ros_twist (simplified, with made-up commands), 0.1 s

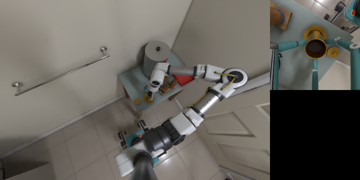R 369 -284 115, 0 1 -100, 0 100 1, 52, tips 0 -31 199, 30 18 199, -27 16 199. Base. Camera 163 -34 985, 32 -16 -93, -45 -89 0

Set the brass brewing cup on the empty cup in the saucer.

twist: {linear: {x: 0.003, y: 0.002, z: 0.016}, angular: {x: 0.00, y: 0.00, z: 0.00}}
gripper: {position: 0.052}
thumb: {thumb_x: 0.000, thumb_y: -0.032, thumb_z: 0.006}
index: {index_x: 0.041, index_y: 0.022, index_z: 0.006}
middle: {middle_x: -0.038, middle_y: 0.026, middle_z: 0.006}
cmd_vel: {linear: {x: 0.000, y: 0.000}, angular: {z: 0.00}}
